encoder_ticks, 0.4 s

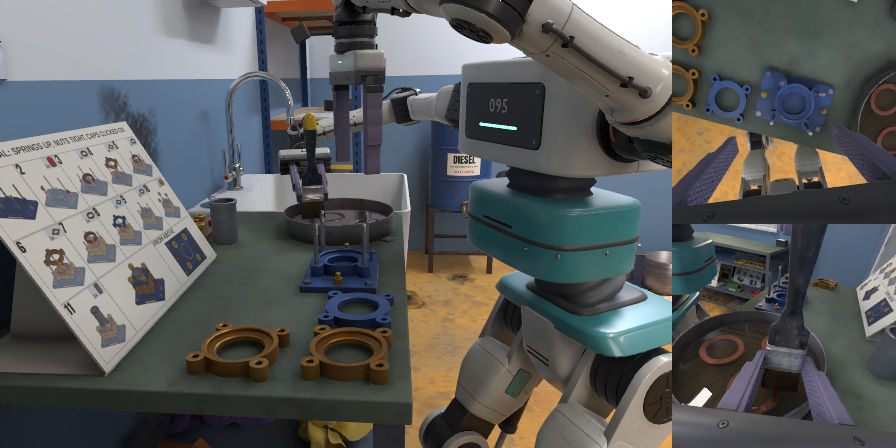R joints 108 95 -123 79 -25 91 -105, 351 -418 72, 12 90 -43, 99 -14 -1, 50. L joints 117 2 -85 84 -63 98 -95, 367 -61 204, 0 0 -100, 0 -100 0, 128. Torso joints 304. Base. Camera 648 726 331, -28 -92 -27, -95 30 -2
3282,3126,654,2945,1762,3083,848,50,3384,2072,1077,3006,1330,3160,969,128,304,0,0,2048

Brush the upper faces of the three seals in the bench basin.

3272,3156,677,2918,1742,3135,853,40,3384,2073,1078,3008,1331,3160,970,128,304,0,0,2048
